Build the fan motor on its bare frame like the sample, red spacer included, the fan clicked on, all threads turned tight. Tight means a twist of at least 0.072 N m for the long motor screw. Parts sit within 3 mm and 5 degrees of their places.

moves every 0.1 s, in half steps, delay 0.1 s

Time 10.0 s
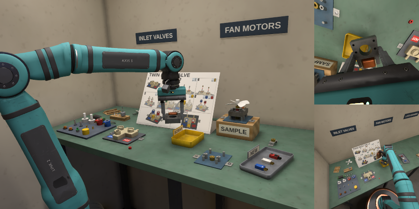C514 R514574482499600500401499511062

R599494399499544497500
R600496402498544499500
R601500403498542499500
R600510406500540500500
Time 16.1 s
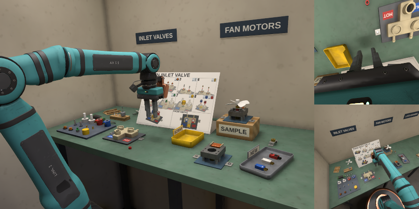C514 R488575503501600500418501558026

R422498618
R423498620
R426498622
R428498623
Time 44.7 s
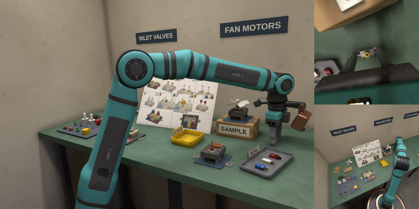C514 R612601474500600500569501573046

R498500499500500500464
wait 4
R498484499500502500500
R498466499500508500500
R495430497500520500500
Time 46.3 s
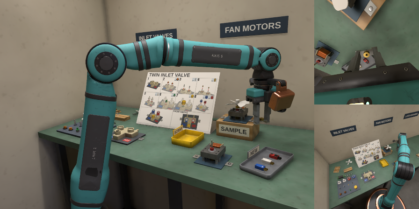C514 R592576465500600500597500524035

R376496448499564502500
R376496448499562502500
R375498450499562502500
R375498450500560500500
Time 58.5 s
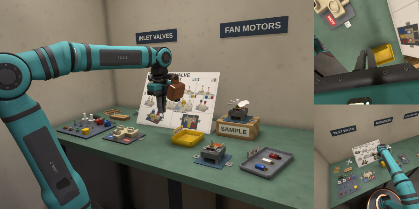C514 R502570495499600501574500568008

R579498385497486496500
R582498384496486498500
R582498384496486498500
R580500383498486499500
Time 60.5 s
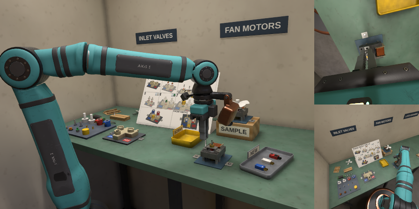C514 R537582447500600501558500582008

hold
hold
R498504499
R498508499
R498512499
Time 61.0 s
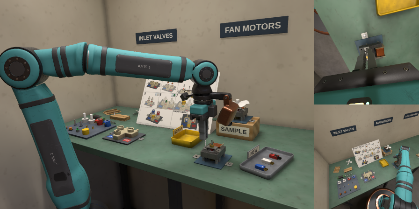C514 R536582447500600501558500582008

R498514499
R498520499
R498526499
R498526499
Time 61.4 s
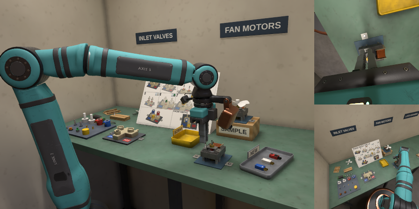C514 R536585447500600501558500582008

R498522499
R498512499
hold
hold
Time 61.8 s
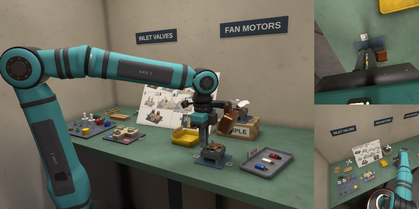C514 R537589447500600500558500582008

hold
R498498499500498500514
hold
hold
hold
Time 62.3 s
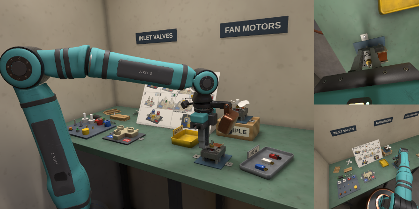C514 R537589447500600500557500582022

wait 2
R497480501
R495462502
R485440517
R470432539
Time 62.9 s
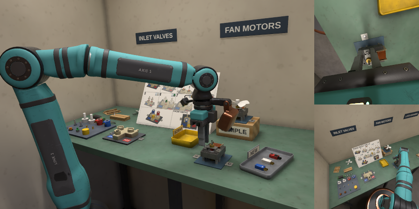C514 R536586448500600500557500582022

R448444570
R432462593500500500504
R419482610
R416492615
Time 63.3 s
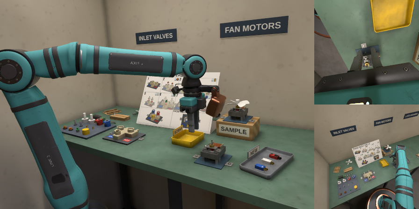C514 R527577460500600500557500582026

R416496617
R416498617
R414500616
R413500618
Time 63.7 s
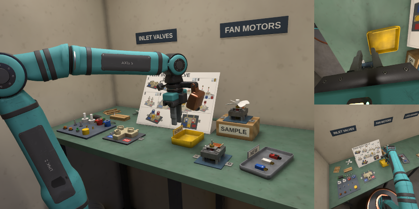C514 R513576480501600499557500582026

R413500618
R415500618
R416500617
R416500617
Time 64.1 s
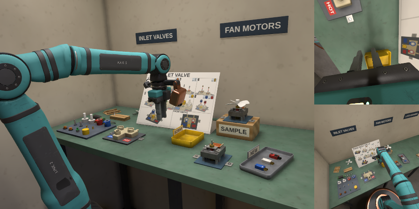C514 R498577500501600499557500582026

R416498617
R413498618
R415500618
R415500618
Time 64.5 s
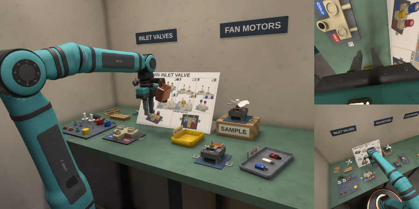C514 R484576520501600499557500582026

R415500618
R415500618
R415500618
R416500617
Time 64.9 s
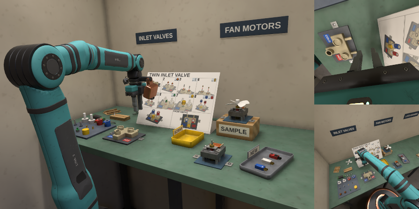C514 R469577540501600500557500582026

R416500617
R416500617
R415500618
R415500618
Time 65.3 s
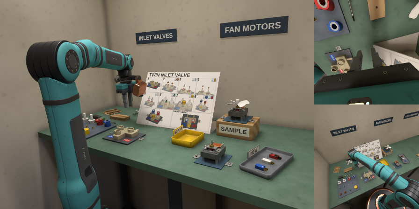C514 R455577560501600500557500582026

R415500618
R416504617
R421520610
R429536599
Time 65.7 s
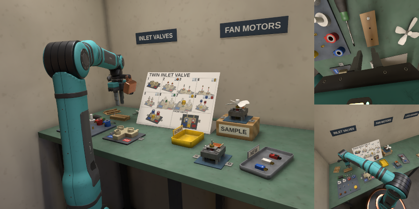C514 R440577580501600500557500582026

R449548571
R471548541
R488530514
R498514504
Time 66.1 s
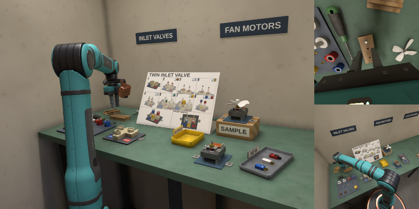C514 R432585592500600500557500582026

hold
hold
hold
hold
R499496497
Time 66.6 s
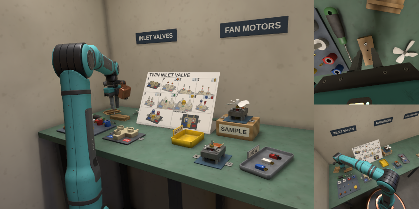C514 R431586592500600500557500582026

hold
R500496496
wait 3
R496514500
R491530505
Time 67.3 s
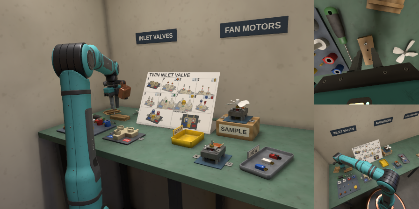C514 R431586592500600500557500582026

R490540506
R491538505
R496524500
hold
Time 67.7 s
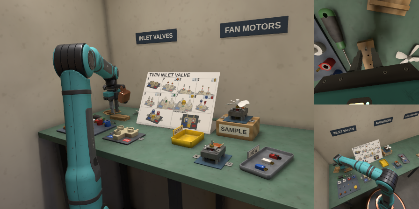C514 R430593593500600500557500582026

hold
hold
R501498498500502500474
hold
hold
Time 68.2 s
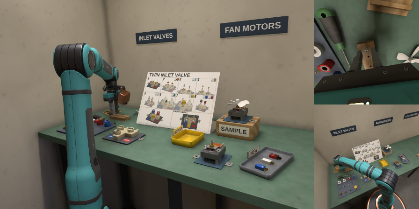C514 R430594593500600500557500582018

hold
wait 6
R501486498
R501472498
R502456496
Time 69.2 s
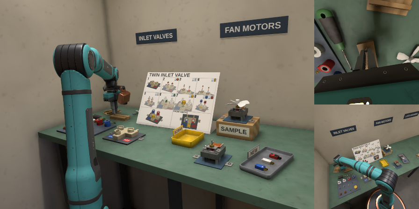C514 R430593593500600500558500582008

R503442495
R509420487
R518404473
R537404447
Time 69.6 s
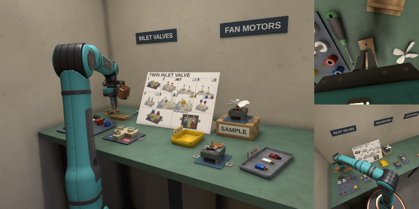C514 R430585593500600500558500582008

R557420421
R572448399
R581474390
R584490385
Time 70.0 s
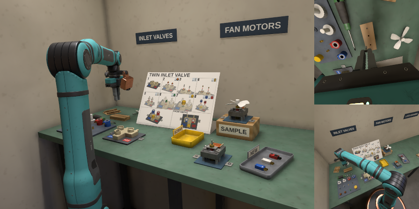C514 R439571582500600501558500582008

R584496385
R584498383
R584498383
R586498384
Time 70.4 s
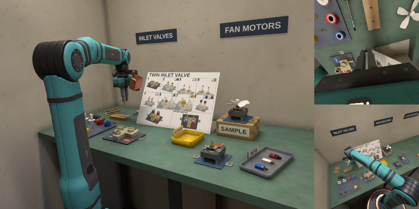C514 R454570562499600501558500582008

R586498384
R586498384
R584498383
R584500385
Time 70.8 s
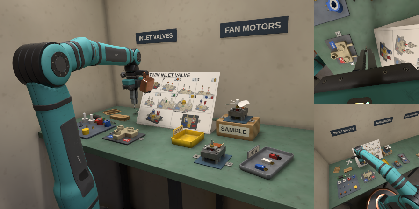C514 R469570543499600501558500582008

R584500385
R586498384
R586498384
R586498384
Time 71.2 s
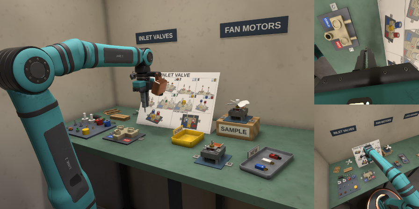C514 R483570524499600501558500582008

R585498386
R586498384
R586500384
R586500384
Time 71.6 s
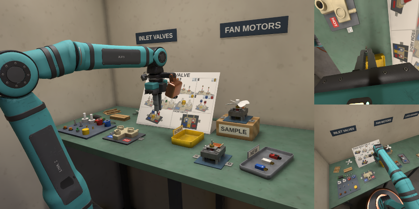C514 R498570504499600501558500582008

R586498384
R586498384
R586498384
R586498384496498498500
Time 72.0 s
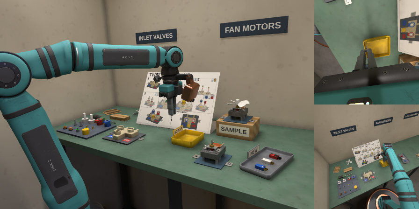C514 R513570485499600501558500582008

R586498384
R586500384
R586500384
R586502384
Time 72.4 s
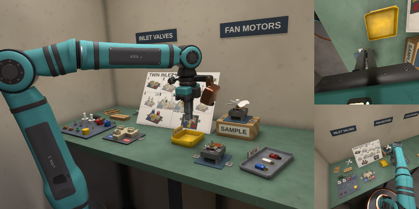C514 R528570465499600500557500582008

R585508386
R579530394
R567552410
R544562439
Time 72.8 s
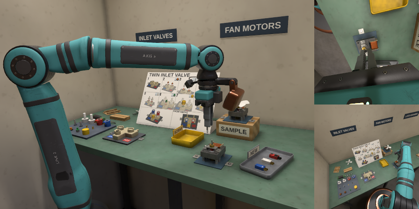C514 R543571446500600500557500582008

R522556469
R508536488
hold
hold
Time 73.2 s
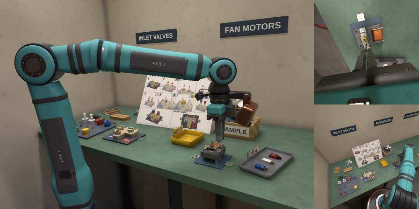C514 R549581439500600500557500582008

hold
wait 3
R495498502
hold
hold
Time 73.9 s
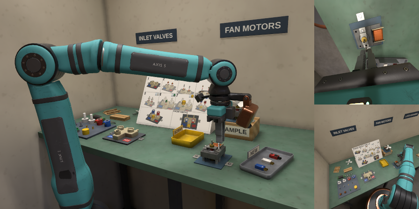C514 R549582439500600500557500582008

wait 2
R498502499
R498506499503500499500
R498512499
R498514499
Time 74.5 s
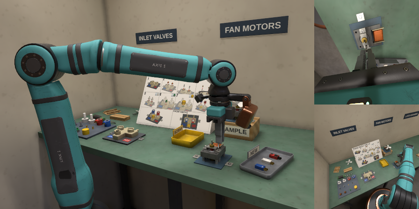C514 R549583439500600500557500582008

R497520501
R497524501
R497526501
R498520499
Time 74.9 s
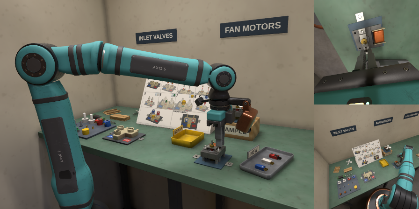C514 R549586439500600501557499582008

R498512499
hold
hold
hold
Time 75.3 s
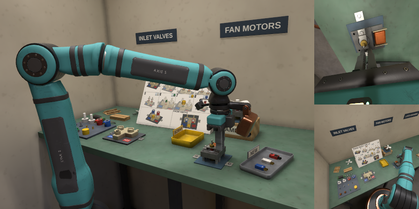C514 R549589439500600501557499582008

R497498501500500500514
hold
hold
hold
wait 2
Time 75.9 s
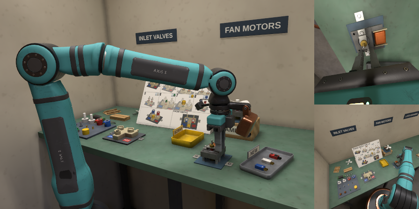C514 R549589439500600500557500582022

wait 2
R498480499
R495462502
R484440514
R466432532
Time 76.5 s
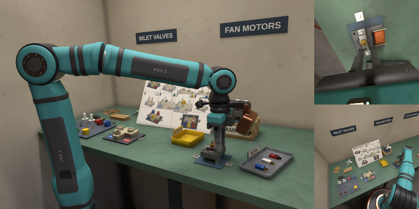C514 R549587439500600501557500582022

R442442558497502501500
R422462582497502501522
R409482598496502503500
R403492602
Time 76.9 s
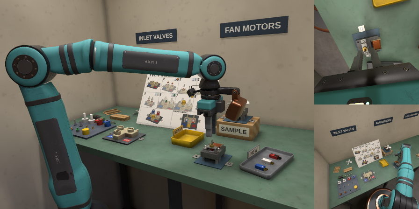C514 R541577447500600499558501582034

R402496603498500504500
R403498602
R402498603498502504500
R402500603
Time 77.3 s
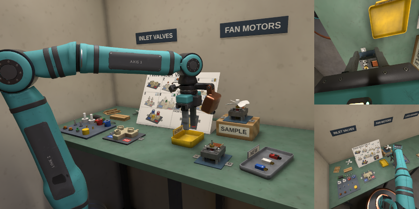C514 R524576465499600497558503581044

R404500604498502504500
R402500603
R402498603500502504500
R402498603500502504500
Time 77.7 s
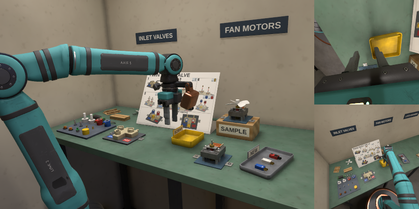C514 R507577483498600495559505581044

R404500604498502504500
R404500604498502504500
R404500604498502504500
R404498604
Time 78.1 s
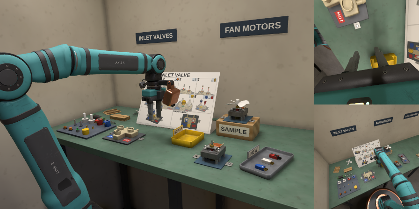C514 R491577500496600494560507580044

R404498604498500504500
R402498603497500505500
R402500603497502505500
R402500603
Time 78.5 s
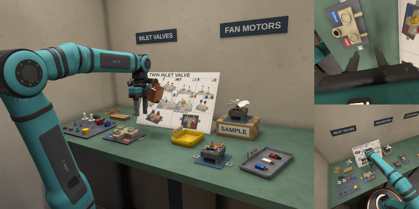C514 R474576518495600492560510579044

R402500603500502504500
R404500604500502504500
R403500606497502505500
R403500606
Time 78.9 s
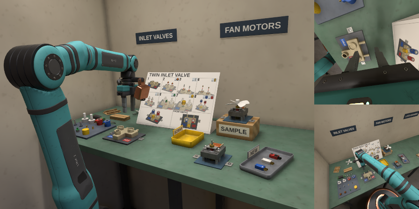C514 R458576536493599490561512579044

R403500606498502504500
R404500604498502504500
R402500603
R404500604497502505500
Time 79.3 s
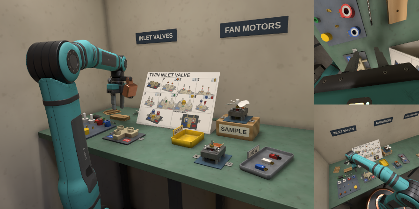C514 R441576554492599489561514578044

R404498604
R404500604
R404500604498502504500
R405506602
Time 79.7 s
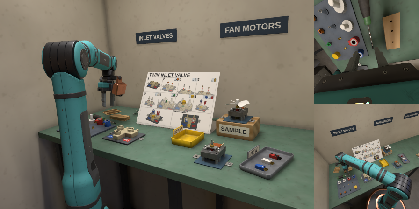C514 R424577571490599487562516577044

R411522599498502504500
R420540585498500504500
R444548559
R468546533
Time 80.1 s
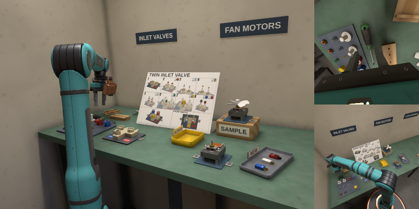C514 R409580588489598485562518576044

R488530512
hold
hold
hold
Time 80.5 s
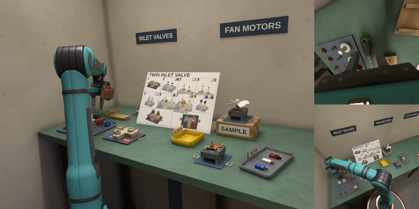C514 R404586593488598485562519576044

R501498498
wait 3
R502496496
hold
hold
R502498496
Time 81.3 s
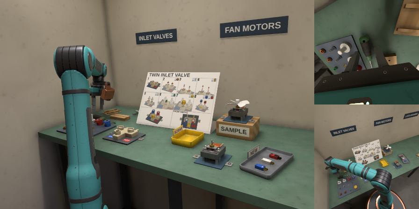C514 R405586593488598485562519576044

hold
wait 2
R496512496
R489530495
R485552490
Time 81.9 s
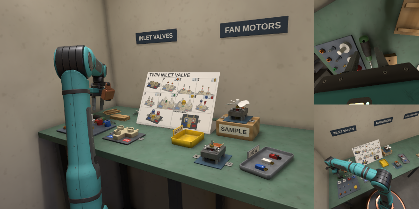C514 R405588592488598485562519576044

R486562488
R490556488
R494544490
R496524494
